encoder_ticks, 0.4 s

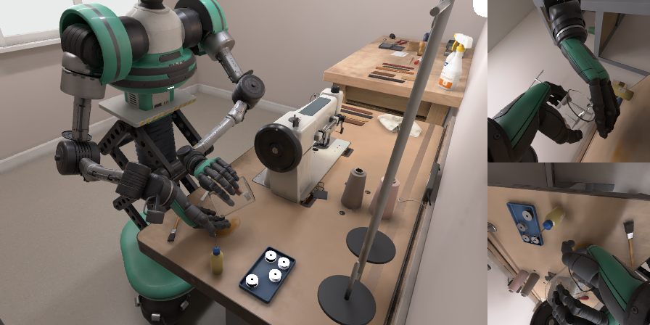R joints 2 20 16 111 66 -83 123, 482 -232 96, 57 82 -4, -3 -3 -100, 4, tips 52 88 74, 21 104 125, 4 109 125, -13 109 121, -29 102 103. L joints 59 -2 -106 81 -54 -76 82, 474 -211 103, 93 -8 -37, -28 53 -80, 64, tips 15 -4 124, 21 -82 125, 4 -84 125, -13 -83 122, -28 -80 109. Torso joints 239. Camera 830 -685 585, -46 70 -54, 83 56 2
2067,2277,2232,3314,2801,1099,3445,4,52,88,74,21,104,125,4,109,125,-13,109,121,-29,102,103,2716,2024,845,2970,1433,1182,2980,64,15,-4,124,21,-82,125,4,-84,125,-13,-83,122,-28,-80,109,239

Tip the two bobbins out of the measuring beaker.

2066,2277,2232,3314,2801,1100,3444,4,53,88,74,21,104,125,4,109,125,-13,110,121,-28,102,103,2686,2020,867,2956,1383,1207,2897,49,15,-22,124,21,-73,125,4,-79,124,-12,-79,122,-28,-80,109,239
